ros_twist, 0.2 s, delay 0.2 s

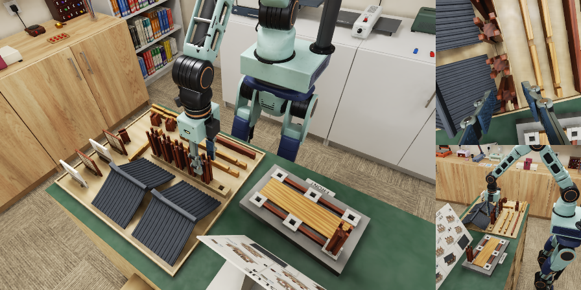R 519 41 119, 0 -1 -100, -100 -1 0, 50. Base. Camera 877 382 691, -54 -43 -72, -58 81 -6

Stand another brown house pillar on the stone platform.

twist: {linear: {x: 0.000, y: 0.000, z: 0.000}, angular: {x: 0.00, y: 0.00, z: 0.00}}
gripper: {position: 0.014}
cmd_vel: {linear: {x: 0.000, y: 0.000}, angular: {z: 0.00}}
